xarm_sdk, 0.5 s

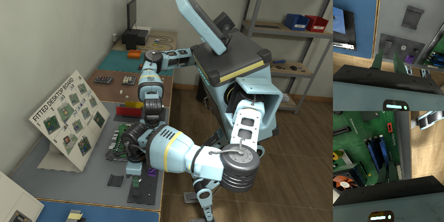R 408 135 43, 0 0 -100, -98 21 0, 4. L 482 375 95, -1 0 -100, -21 -98 0, 29. Base. Camera 492 895 764, -15 -81 -57, -99 14 7
right.set_servo_cartesian([407.8, 135.4, 42.6, -180.0, -0.2, -101.8])
right.set_gripper_position(35)
left.set_servo_cartesian([481.8, 374.7, 94.5, 180.0, 0.5, -11.9])
left.set_gripper_position(222)
base.move(0.0, 0.0, 0.0)

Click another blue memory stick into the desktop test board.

right.set_servo_cartesian([408.0, 135.5, 45.2, -180.0, -0.1, -101.8])
right.set_gripper_position(124)
left.set_servo_cartesian([481.7, 374.7, 95.0, 180.0, 0.5, -11.9])
base.move(-0.1, -0.1, 0.0)
